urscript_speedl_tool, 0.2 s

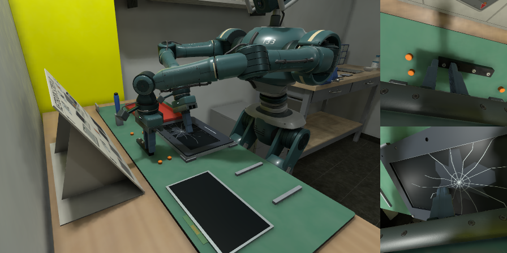R 3 354 756, 23 91 -36, -49 43 76, 0. L -124 356 622, 0 100 0, -54 0 84, 22. Base. Camera 392, 1 41 91, 100 -2 0

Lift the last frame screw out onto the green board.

speedl(in_tool([0.000, 0.000, 0.000, 0.00, 0.00, 0.00]), a=5) # right
rq_move(255) # right
speedl(in_tool([0.000, 0.000, 0.000, 0.00, 0.00, 0.00]), a=5) # left
rq_move(205) # left
set_base([0.000, 0.000, 0.00])
